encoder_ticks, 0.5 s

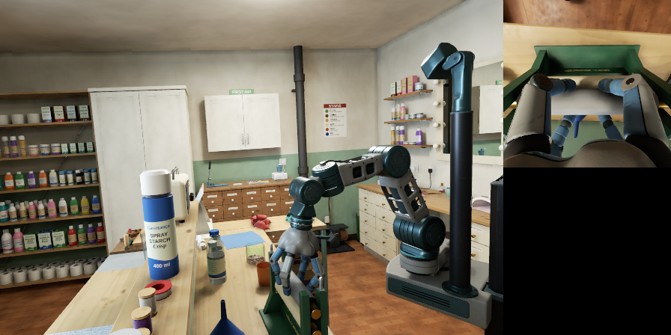R joints -93 23 21 88 2 62 -39, 218 589 158, 8 16 -98, -29 95 13, 61, tips 0 -39 157, 40 0 157, 0 40 156, -41 0 157. Torso joints 588. Base. Camera -294 1152 564, 76 -65 -10, -65 -76 -6
991,2314,2282,3047,2074,2749,1599,61,0,-39,157,40,0,157,0,40,156,-41,0,157,588,0,0,2048

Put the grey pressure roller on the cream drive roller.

991,2315,2285,3057,2074,2736,1599,46,0,-22,152,13,-4,146,-1,13,145,-13,-4,145,588,0,0,2048
